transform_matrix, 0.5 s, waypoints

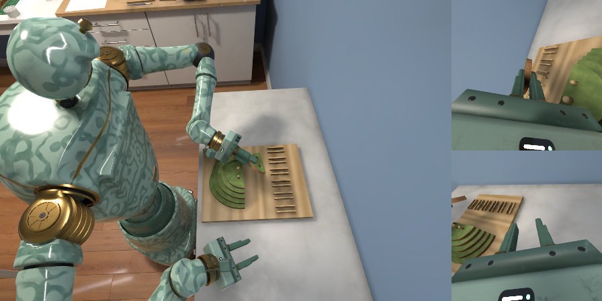R 470 -281 151, 80 34 -49, 39 -92 0, 36. L 504 -3 161, 83 -46 -31, -42 -14 -90, 11. Base. Camera 430 -378 855, -2 52 -85, 100 -4 -4
right matrix: 0.452 0.388 0.803 0.470 0.194 -0.922 0.335 -0.281 0.870 0.004 -0.492 0.151; gripper: 0.036
left matrix: -0.368 -0.416 0.831 0.504 -0.877 -0.141 -0.459 -0.003 0.308 -0.898 -0.313 0.161; gripper: 0.011
base: 0.000 0.000 0.000

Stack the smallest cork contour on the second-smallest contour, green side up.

right matrix: 0.452 0.387 0.803 0.470 0.194 -0.922 0.335 -0.282 0.871 0.004 -0.492 0.151
left matrix: -0.511 -0.127 0.850 0.449 -0.857 -0.004 -0.515 -0.001 0.069 -0.992 -0.106 0.141; gripper: 0.000
base: 0.000 0.000 0.001
